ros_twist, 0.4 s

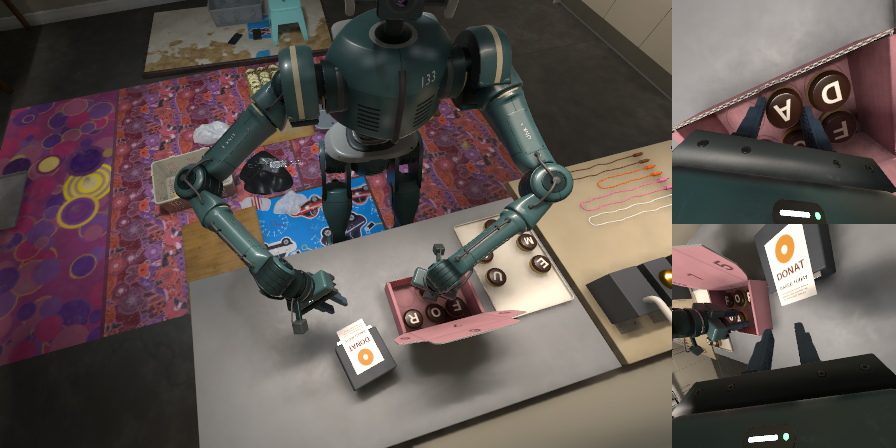R 485 -196 161, 15 55 -82, 22 -83 -52, 30. L 447 72 37, -14 9 -99, 51 86 0, 49. Base. Camera 688 -209 946, -48 5 -88, 14 99 -2

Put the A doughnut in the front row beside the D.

right_twist: {linear: {x: 0.000, y: 0.000, z: 0.000}, angular: {x: 0.00, y: 0.00, z: 0.00}}
right_gripper: {position: 0.030}
left_twist: {linear: {x: 0.001, y: 0.000, z: -0.022}, angular: {x: 0.00, y: 0.00, z: -0.01}}
left_gripper: {position: 0.061}
cmd_vel: {linear: {x: 0.000, y: 0.000}, angular: {z: 0.000}}
